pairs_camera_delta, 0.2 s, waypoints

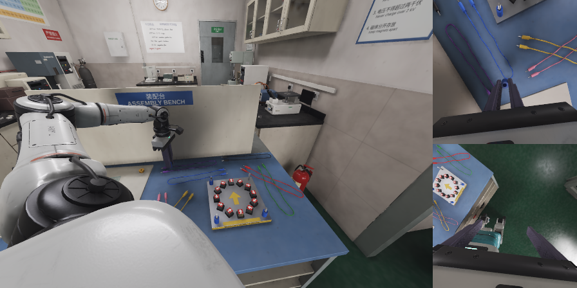R 311 76 -28, 0 85 53, 59 43 -68, 128. L -232 98 717, 0 85 53, -14 52 -84, 18. Base. Head 54 32. Camera 575, 0 -85 -53

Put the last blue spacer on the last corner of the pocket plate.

R: position x=+0 y=+0 z=+0 | L: position x=+62 y=+1 z=-2 rotation rx=-0.3 ry=+8.3 rz=+5.2 grip=-18 | base forward=+0 left=+0 turn_left=+0.0
